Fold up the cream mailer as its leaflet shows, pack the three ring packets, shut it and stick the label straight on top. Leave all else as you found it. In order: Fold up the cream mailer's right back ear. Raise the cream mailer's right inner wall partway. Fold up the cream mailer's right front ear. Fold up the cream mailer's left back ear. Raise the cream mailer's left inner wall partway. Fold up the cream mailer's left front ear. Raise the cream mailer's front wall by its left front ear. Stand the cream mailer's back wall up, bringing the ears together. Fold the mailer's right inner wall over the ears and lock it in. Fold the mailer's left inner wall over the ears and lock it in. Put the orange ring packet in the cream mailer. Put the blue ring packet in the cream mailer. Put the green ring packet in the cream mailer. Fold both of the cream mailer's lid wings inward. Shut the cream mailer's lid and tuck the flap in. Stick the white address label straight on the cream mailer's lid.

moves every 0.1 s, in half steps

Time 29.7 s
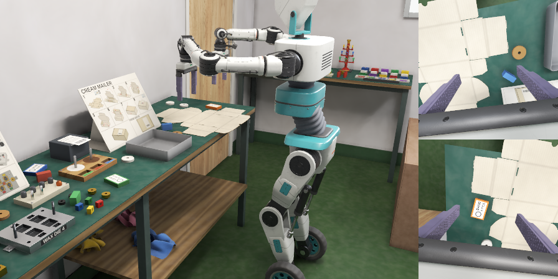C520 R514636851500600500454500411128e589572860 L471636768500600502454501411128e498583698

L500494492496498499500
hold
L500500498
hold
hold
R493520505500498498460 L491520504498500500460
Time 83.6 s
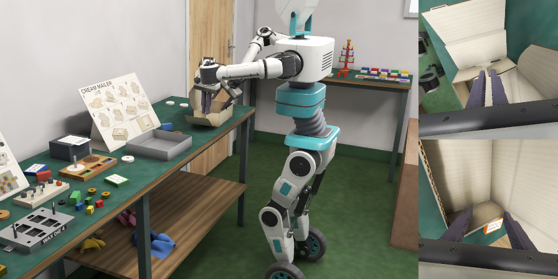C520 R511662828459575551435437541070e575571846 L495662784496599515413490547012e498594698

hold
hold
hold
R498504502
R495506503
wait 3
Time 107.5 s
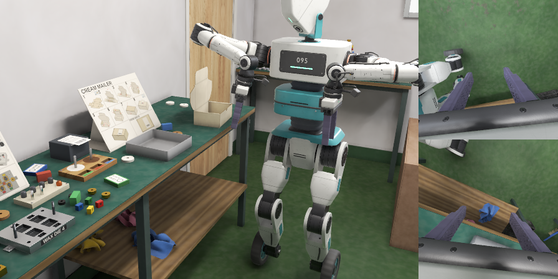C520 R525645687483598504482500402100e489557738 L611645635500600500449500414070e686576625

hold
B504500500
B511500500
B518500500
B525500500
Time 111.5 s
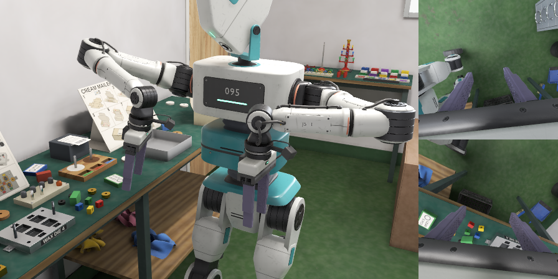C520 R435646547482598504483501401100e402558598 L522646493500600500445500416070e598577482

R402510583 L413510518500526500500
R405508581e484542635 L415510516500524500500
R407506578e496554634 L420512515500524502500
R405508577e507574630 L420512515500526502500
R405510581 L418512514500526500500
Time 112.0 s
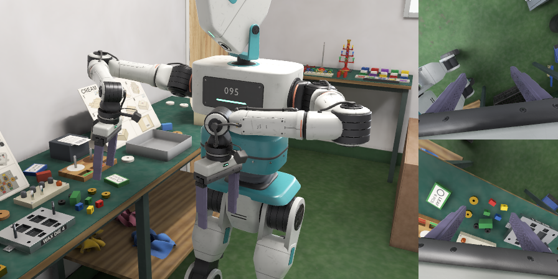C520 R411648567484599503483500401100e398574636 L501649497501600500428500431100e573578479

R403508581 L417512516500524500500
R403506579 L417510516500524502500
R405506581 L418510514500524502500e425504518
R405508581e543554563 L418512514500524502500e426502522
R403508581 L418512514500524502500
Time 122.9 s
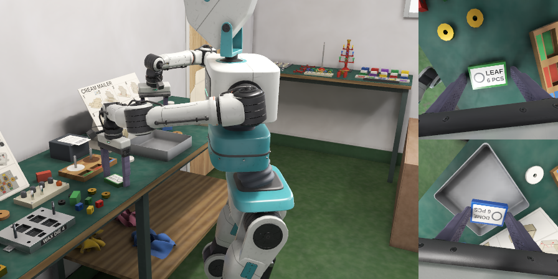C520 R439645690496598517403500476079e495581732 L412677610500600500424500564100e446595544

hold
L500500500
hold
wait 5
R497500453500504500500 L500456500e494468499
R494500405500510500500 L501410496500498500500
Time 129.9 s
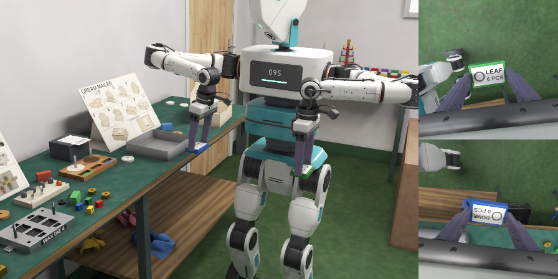C520 R488645623485599509449500414079e447571672 L574645571500600500449500414079e648578561

B429500500
B430500500
B432500501
B434500501
B437500501
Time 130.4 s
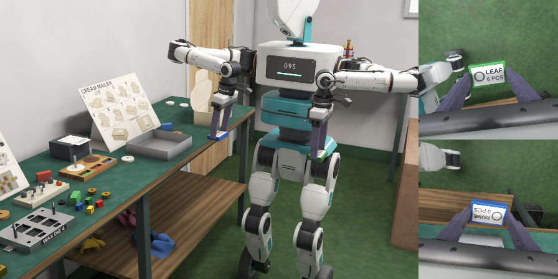C520 R508645656485599509449500414079e467571705 L594645605500600500449500414079e669578594

B440500500
B443500500
B446500500
B451500501
B456500501
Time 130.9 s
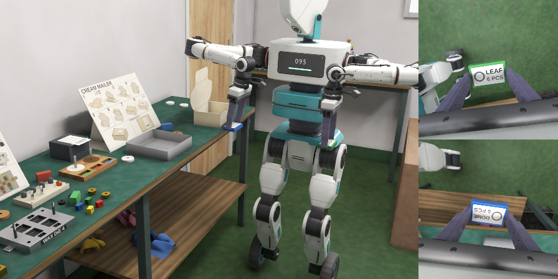C520 R524645683485599509449500414079e483571731 L611645632500600500449500414079e685578621

B461500500
B466500500
B472500500
B477500500
B483500500
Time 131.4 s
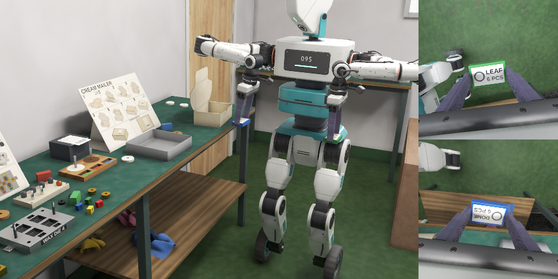C520 R533645697485599509449500414079e492571747 L619645646500600500449500414079e694578637

B490500500
hold
B500500497
B500500491
B499500483
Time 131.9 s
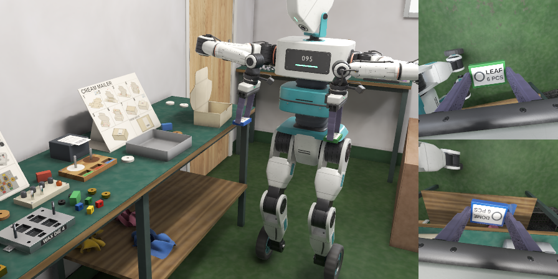C520 R534645701485599509448500415079e494571750 L620645649500600500448500415079e694578638

B499500475
B500500468
L498500500 B500500462
R500500502 B500500456
B500500450
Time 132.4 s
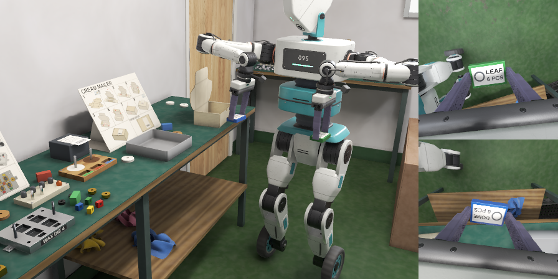C520 R528645714487599511437500422079e494571768 L606645651500600500437500422079e678578630

B500500444
R498500500 B500500439
B500500434
B500500430
B500500427
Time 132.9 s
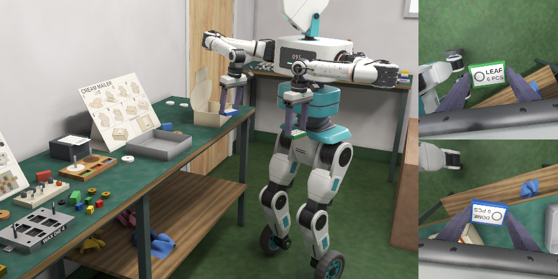C520 R521645739490599514420500440079e502571799 L582645658500600500420500440079e646578621

B500500424
L498500502 B500500421
B500500420
B500500419
B500500419
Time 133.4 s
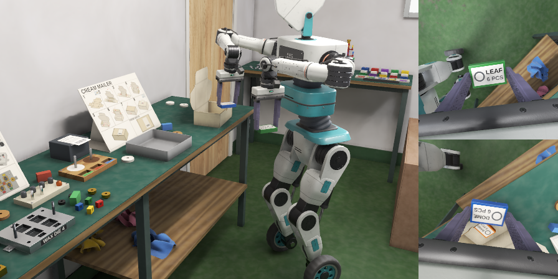C520 R521645771494599516406500467079e522571834 L554645676500600500406500467079e605578620

B500500419
B500500420
B500500422
B500500425
B500500427
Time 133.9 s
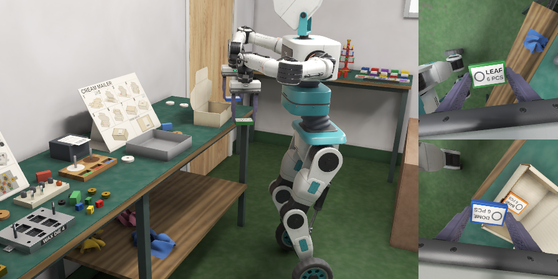C520 R532645801499599517400500497079e551571862 L534645701500600500400500497079e565578633

L500498498 B500500431
B500500435
B500500440
B500500445
B500500451
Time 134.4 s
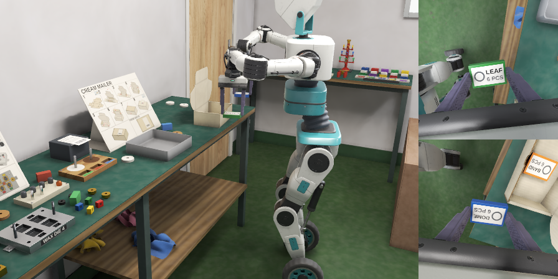C520 R545645821503599517402500519079e580571877 L525645723500600500402500520079e537578651

B500500457
B500500463
L500500498 B500500470
B500500477
B500500484
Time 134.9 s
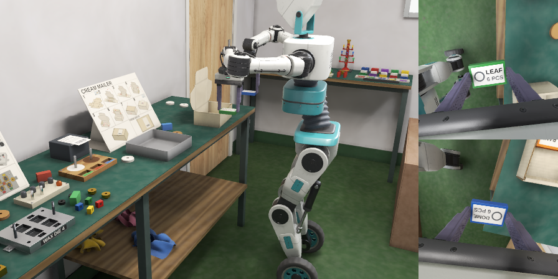C520 R556645832506599516406500534079e597571881 L521645738500600500406500535079e525578663

R498500498 L500500498 B500500491
hold
hold
hold
hold
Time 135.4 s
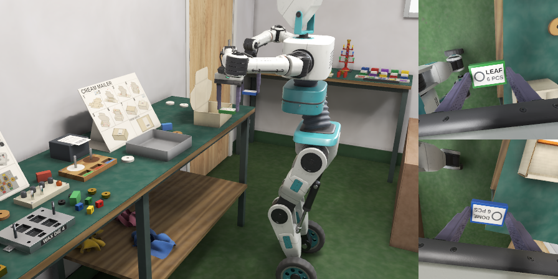C520 R557645833506599516407500536079e598571882 L521645739500600500407500536079e523578664

R450506486
R398512470
R379516464
R379514464
R381514464
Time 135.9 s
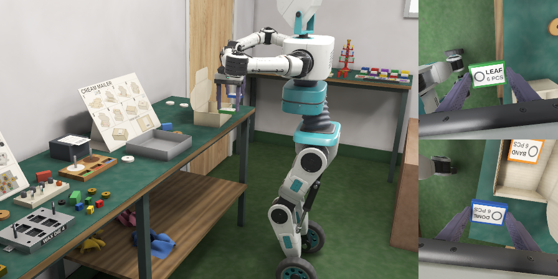C520 R533649826507598516407501536079e580573869 L521645739500600500407500536079e523578664

R385518463
R406534457
R435554455
R467580471
R487596491
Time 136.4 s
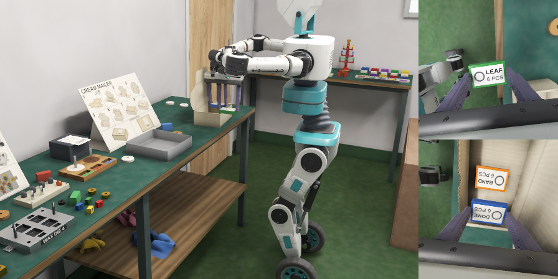C520 R512661816507598516407501536079e566582850 L521645739500600500407500536079e523578665

R498588500
R500566500500498502509
R500534500
R500514500
hold
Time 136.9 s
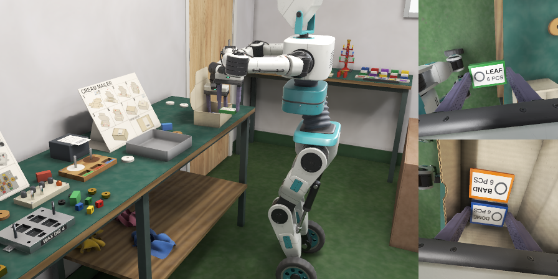C520 R512675816506598516406500535088e565589848 L521645739500600500407500536079e523578664

hold
hold
hold
hold
hold
R500456500
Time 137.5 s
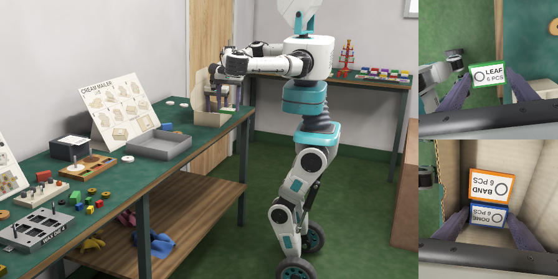C520 R512676816506598516406500535088e565590849 L521645740500600500407500536079e523578664

R502412502500500500460 L497500507
R506398509500500500460e511436518 L480506541
R512406521500500500460e517442526 L460512580
R521416541496500501500 L451514596
R528424556489500502460 L450514598
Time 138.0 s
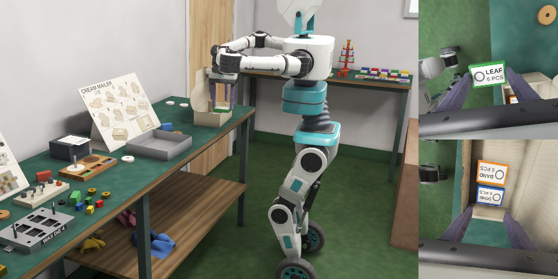C520 R514651821505599515406499535060e570576857 L514647754501600500407501536079e517578679

R527422558483500505472 L453514597
R519418557478500506500 L453512597502498502500
R508422561478500506500 L453514597
R498428565483500505500 L458520592e500510594
R488434571485502503500 L478544571e504516574
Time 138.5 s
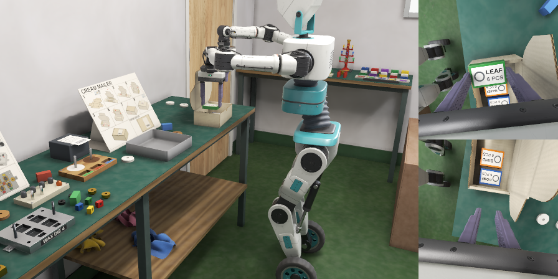C520 R518631836499600498406500535032e586569873 L502651778501600499406501535079e514581707

R481438576487502504500 L499568545
R479440577489500504500 L504582521
R478444571491500504500 L501586506
R488468542 L500574500
R495492513 L500554498500500500509
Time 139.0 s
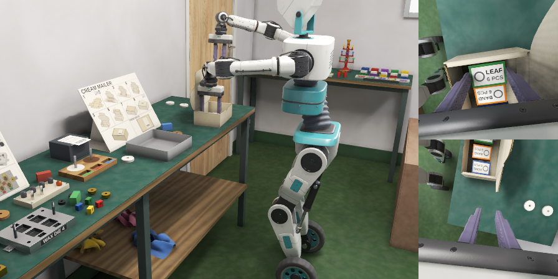C520 R513615856495599486407500536032e589566874 L501671787500600500406500535079e515592714

L500528498
L500510500
hold
hold
R500500500 L500502500
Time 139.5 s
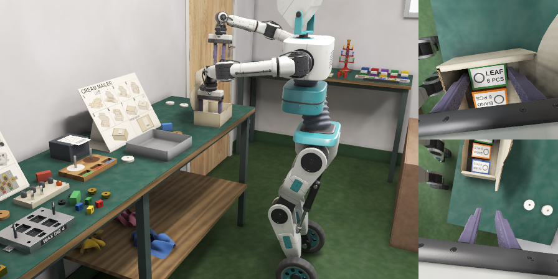C520 R513615856495599487407500536032e588566874 L501676787500600499406500535088e515594715

hold
hold
hold
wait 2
L500498500
hold
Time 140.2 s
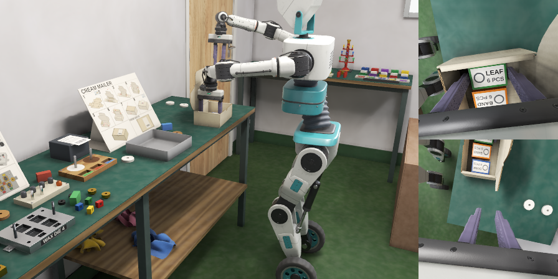C520 R513615856495599487407500536032e589566874 L501676787500600500406500535088e515594715

L500498500
hold
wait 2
R492508488 L500450500e497468495
R482516478 L498402498500500500460e494446489
R481520474 L496390481500500500460e493444474
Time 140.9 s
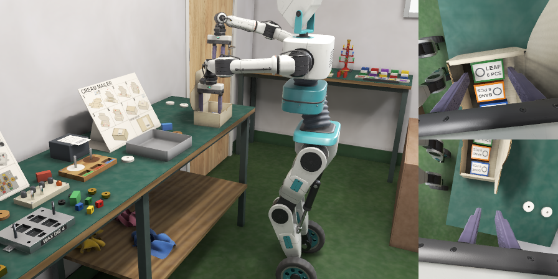C520 R511616854495599487407500536032e587566873 L501665787500600500406500535088e514587713

R481522474 L495400462502500498460e494448456
R481520474 L486404446509500496500
R481520474 L478408437516500493465
R481518474 L473408438522500490500
R481520474 L468410443527500487500
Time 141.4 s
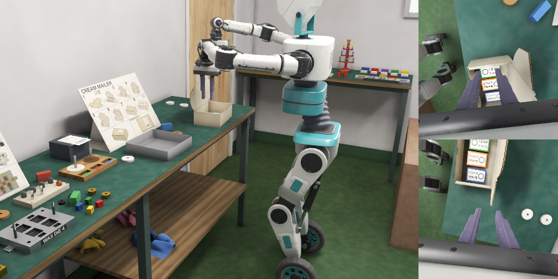C520 R506622847495599487407500536032e581569869 L497640774503600510406499535033e514577692

R480522476 L448424461538500483500
R482520478 L427446480547500481500
R489512486 L413480499538500485500e502520490
L415506516522500492500
L450512517
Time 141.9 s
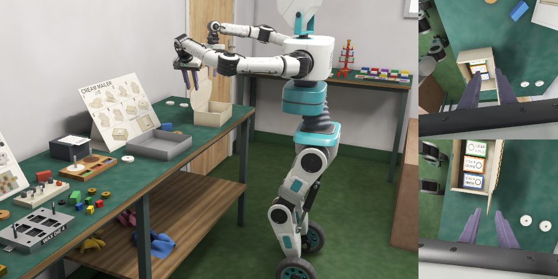C520 R502626841495599487407500536032e578571866 L477626768517588544407500536032e516581684

L484508507
hold
hold
hold
hold
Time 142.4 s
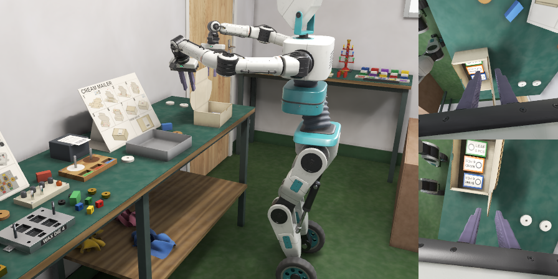C520 R502626842495599487407500536032e578571866 L475627768517588544406500535032e515581686

L500500502
hold
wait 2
R498522498 L502520511
R497542495500498500500 L506538520
R495550495 L508546522
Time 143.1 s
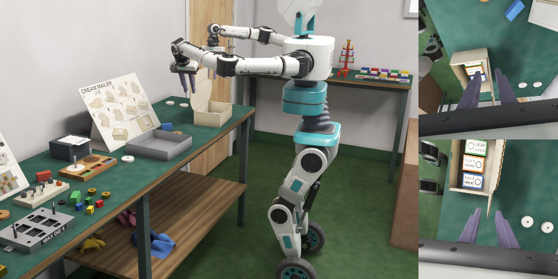C520 R502631841496599487406500535032e578573866 L475631771517588544406500535032e515583687

R495546493500500500468 L508540520500498500468
R499528496 L506524511
hold
hold
hold
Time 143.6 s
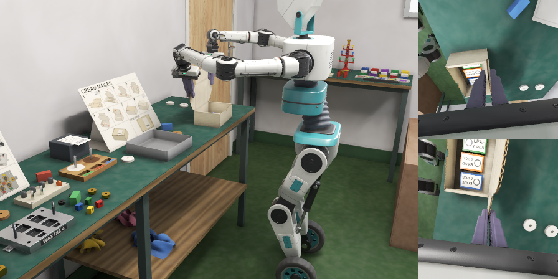C520 R502637840496599487406500535002e577576866 L477637774516588544406500534003e515586688

hold
hold
hold
R500498498500502502500
R505500497500512502500e510492510 L504502499500490500500
R507502495500524502500 L511504496500474500500
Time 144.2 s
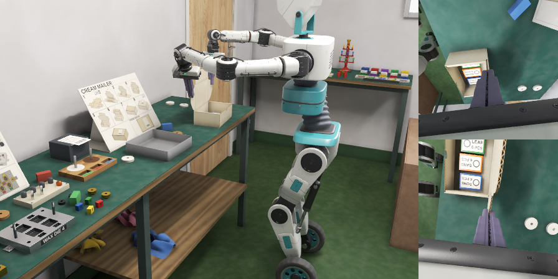C520 R502637840495599488408500539002e578575867 L477637774515588544405500532002e515586686

R512502492500540500500 L519504496500458500500
R517502487498556500500 L525504497500444498500
R520502483500564502500 L529504499500436498500e516486450
R518504481500568502500 L530504502502434500500e514482462
R516504479499568504500 L531506506502434500500e508482479
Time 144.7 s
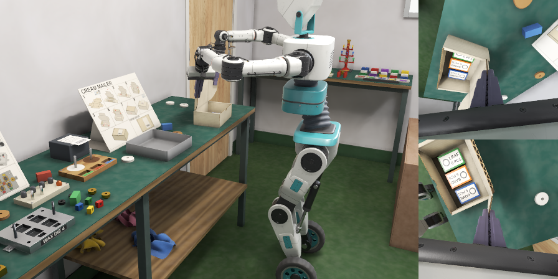C520 R507637836486599493445498583002e584573872 L484637773484587546404497472002e520583672

R515504476499568504500 L531506510502434500500
R511504476497568504500 L528506514502434498500
R509504477497568504500 L528506516502434498500
R507504477497566506500 L525506519504436501500
R507506477498564508500 L523508519506440503500
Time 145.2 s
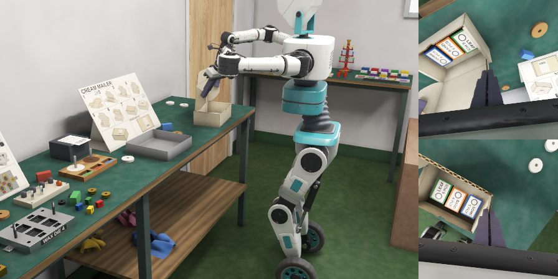C520 R510638829479598503506498600002e585571872 L492638777455584530440497420002e517581679

R504506478498560510500e490486488 L521510518509444504500
R506508481497552514500 L519510516511450506500
R507508483499542516500 L520512512510460510500
R511510486500534520500 L519516508511470514500
R513514488504520521500 L518518501511482516500e496514532
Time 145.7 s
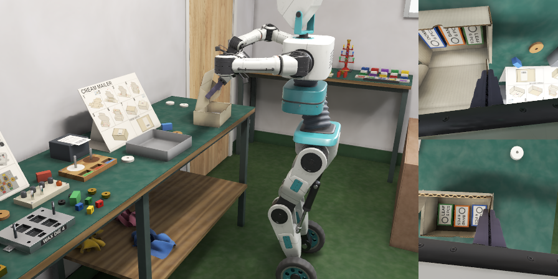C520 R512640824465593515545503589002e584569871 L497640780435574518475502403002e514584697

R516514493508506522500 L517520495510494520500
R517516495510500522500 L516522491508500522500
R515516497510498522514 L514522491506502522500
R515518497508496520500 L512522492506504520500
R513514498509496518500e500506502 L510520492505504517500
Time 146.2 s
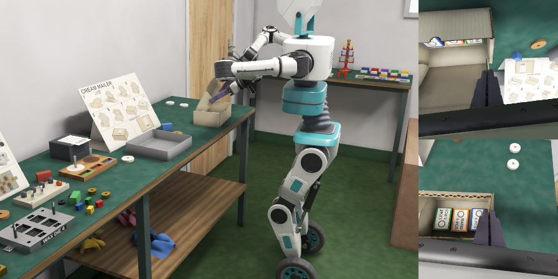C520 R516645823445580522543504590012e586571873 L501645779420555525473505404002e514590701

R506506499506494509500
R507494497504492499540 L502506498500500500500
R524466490503492493540
R542436482504488489531
R545420476507476477500
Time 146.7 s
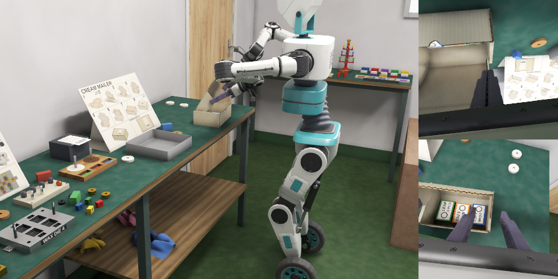C520 R522638821444580521535500594056e588566874 L501646779419552526472504404002e514592702

R540416473507466463500
R528420471508458459500
R514428470510452461500
R495438473511448465500
R481448474510444469500
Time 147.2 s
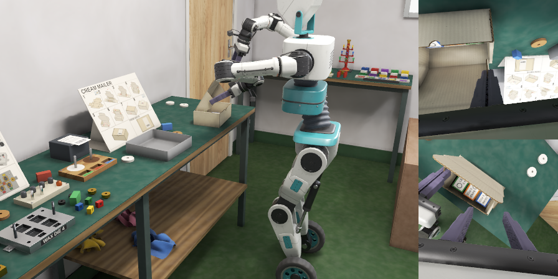C520 R527615813470595510486485598068e589554869 L501646778419552526472504404002e514592702

R465460479507442473500
R454472487507440477500
R442484493506440479500
R434492495506438481500
R432498495503438482500
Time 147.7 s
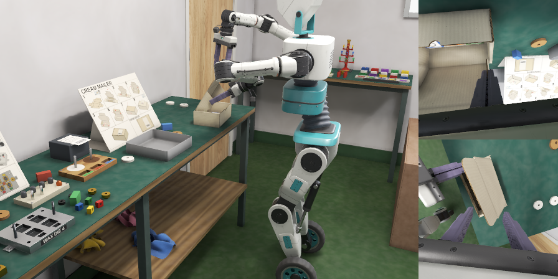C520 R514609809487599504437489576068e577555857 L501646778419552526472504404002e514592702

R434506495501438484500
R435520498499438485500
R444532497498442487500
R483536493499464494500
R523534488
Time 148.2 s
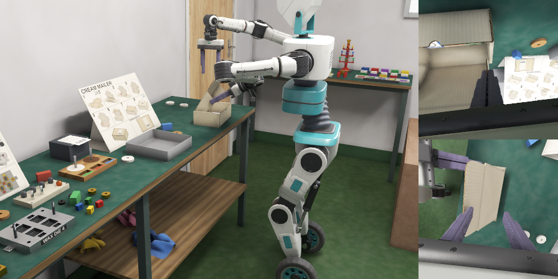C520 R502616807501600499406501535068e566562842 L501646778419552526472505404002e514592702

R534530490
R531530490
R525534489
R520542492e507510518
R513546494
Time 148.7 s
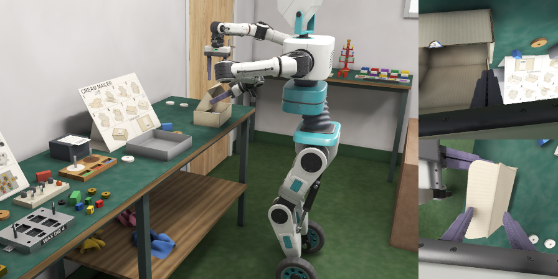C520 R509625804500600500406500535068e568565850 L501646778418551526472504404002e514592702

R507546497 L500502500499498496515
R500546500
R493540503 L500504498499500496500
R493526503 L499502496496506497500
L501494494494510501500
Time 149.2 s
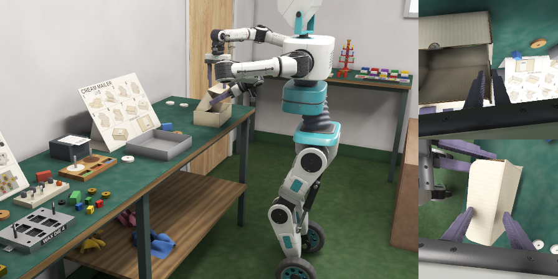C520 R510633804500600499406501535068e568569851 L501646778420553527470502405017e514591701

L524476482493514503500
L543466470493516505500e497472473
L515494454506510513500e504496458
L475530450515504517483e510524431
R496504501502500500500 L456542477505504487500e518518410
